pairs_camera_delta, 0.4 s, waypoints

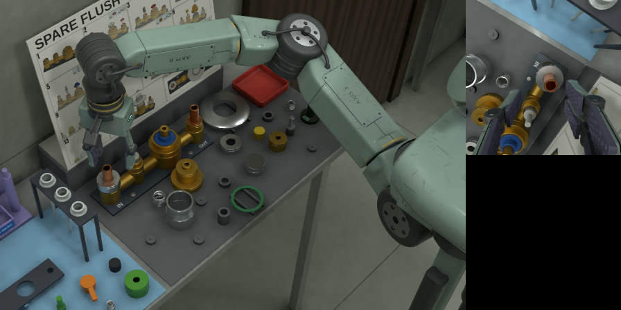R -226 3 1461, -4 65 76, -96 -22 14, 56. Camera 1246, 4 -65 -76

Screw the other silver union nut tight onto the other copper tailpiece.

position x=+85 y=-56 z=+14 rotation rx=+0.9 ry=-13.2 rz=-15.1
